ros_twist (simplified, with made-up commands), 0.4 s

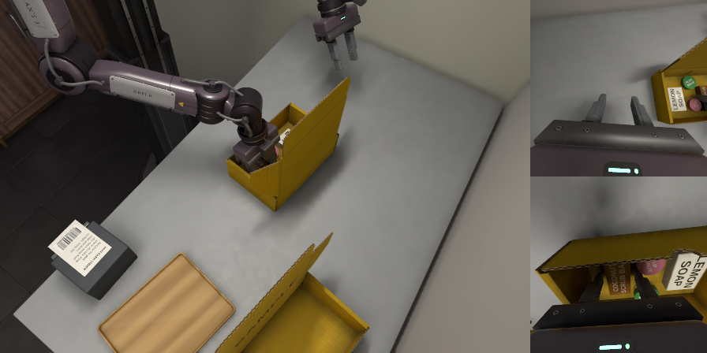R 451 -65 26, 25 0 -97, 2 100 1, 56. L 447 259 165, 55 -9 -83, -15 -99 0, 44. Base. Camera 760 -434 834, -32 38 -87, 76 65 1

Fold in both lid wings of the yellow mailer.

right_twist: {linear: {x: -0.002, y: -0.001, z: 0.090}, angular: {x: 0.00, y: 0.00, z: 0.00}}
right_gripper: {position: 0.056}
left_twist: {linear: {x: 0.032, y: -0.117, z: 0.053}, angular: {x: -0.04, y: -0.17, z: -0.20}}
left_gripper: {position: 0.044}
cmd_vel: {linear: {x: 0.000, y: 0.000}, angular: {z: 0.000}}
